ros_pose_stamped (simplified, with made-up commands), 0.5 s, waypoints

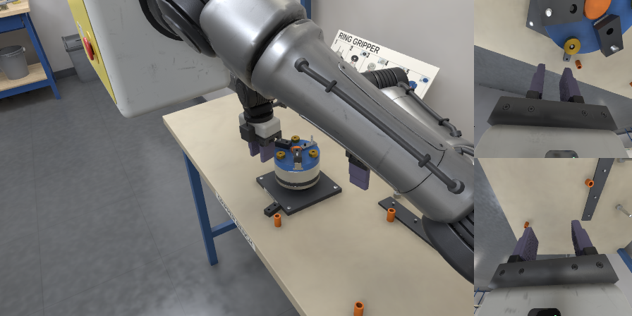R 317 -234 218, 1 0 -100, 99 15 1, 60. L 225 36 152, 0 0 -100, 20 -98 0, 28. Base. Camera -140 -662 698, 32 75 -58, 88 -46 -11
right_pose: {position: {x: 0.3169, y: -0.2344, z: 0.2175}, orientation: {x: 0.651, y: 0.759, z: 0.003, w: 0.003}}
right_gripper: {position: 0.0597}
left_pose: {position: {x: 0.2247, y: 0.0360, z: 0.1523}, orientation: {x: -0.995, y: -0.102, z: 0.000, w: 0.002}}
left_gripper: {position: 0.0284}
base: {forward: 0.0000, left: 0.0000, turn_left: 0.000}

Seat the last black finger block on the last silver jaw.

right_pose: {position: {x: 0.3205, y: -0.3167, z: 0.2282}, orientation: {x: 0.689, y: 0.725, z: 0.003, w: 0.002}}
left_pose: {position: {x: 0.2034, y: -0.0187, z: 0.0750}, orientation: {x: -0.992, y: -0.125, z: -0.001, w: -0.002}}
base: {forward: 0.0000, left: -0.0001, turn_left: 0.000}
